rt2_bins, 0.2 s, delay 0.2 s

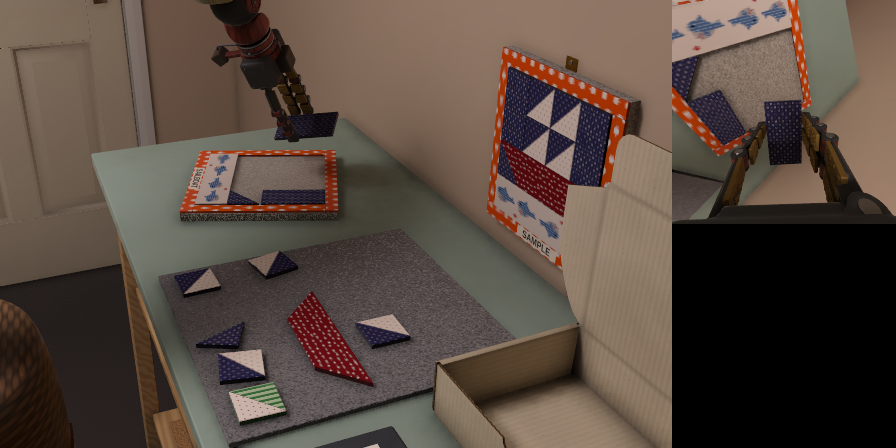R 657 419 139, 42 27 -87, 46 76 46, 56. Base. Camera 271 -937 653, 29 84 -46, 95 -32 0

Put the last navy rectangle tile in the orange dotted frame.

0 130 145 119 113 148 142 153 128 128 128
